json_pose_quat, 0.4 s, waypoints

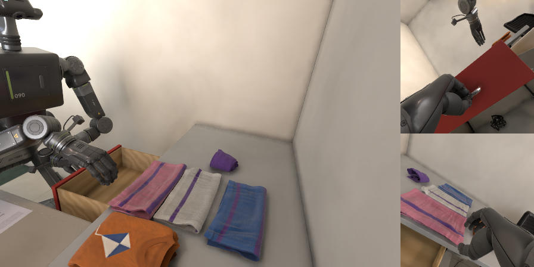R 633 -109 892, 31 19 -93, 93 15 34, 40, tips 15 20 124, 21 74 125, 4 75 125, -13 75 122, -27 77 109. L 325 23 692, 78 13 -62, -61 -8 -79, 0, tips 15 -46 123, 20 -53 125, 3 -49 124, -12 -54 121, -28 -59 110. Base. Camera 1110 -492 1304, -38 83 -40, 89 45 9
{"right": {"position": [0.633, -0.109, 0.892], "rotation": [0.059, 0.629, 0.755, 0.175], "gripper": 0.040, "thumb": [0.015, 0.020, 0.124], "index": [0.021, 0.074, 0.125], "middle": [0.004, 0.075, 0.125], "ring": [-0.013, 0.075, 0.122], "little": [-0.027, 0.077, 0.109]}, "left": {"position": [0.325, 0.023, 0.692], "rotation": [0.337, -0.680, 0.588, -0.279], "gripper": 0.000, "thumb": [0.015, -0.046, 0.123], "index": [0.020, -0.053, 0.125], "middle": [0.003, -0.049, 0.124], "ring": [-0.012, -0.054, 0.121], "little": [-0.028, -0.059, 0.110]}, "base": [0.000, 0.000, 0.000]}

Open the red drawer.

{"right": {"position": [0.632, -0.110, 0.892], "middle": [0.004, 0.074, 0.125], "ring": [-0.013, 0.074, 0.122]}, "left": {"position": [0.312, 0.020, 0.696], "rotation": [0.336, -0.682, 0.584, -0.284], "thumb": [0.021, -0.082, 0.100], "index": [0.019, -0.033, 0.114], "middle": [0.005, -0.041, 0.120], "ring": [-0.011, -0.050, 0.119], "little": [-0.028, -0.055, 0.109]}}
